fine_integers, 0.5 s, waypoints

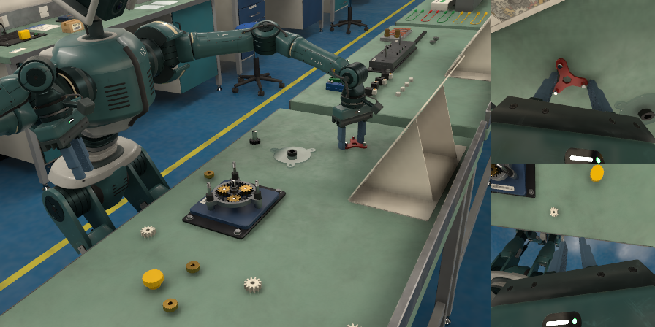R 277 -328 200, 21 7 -98, 35 -94 0, 24. L 594 379 13, 0 1 -100, -53 -85 -1, 58. Base. Camera 1059 -915 669, -48 74 -46, 85 52 -6
27715,-32766,20005,-30378,-5427,-3372,2383,59395,37913,1287,-30098,8614,49,5802,0,0,0

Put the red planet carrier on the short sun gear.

27713,-32766,20005,-30378,-5426,-3371,2383,59389,37904,2494,-30111,8602,34,4877,4,1,0
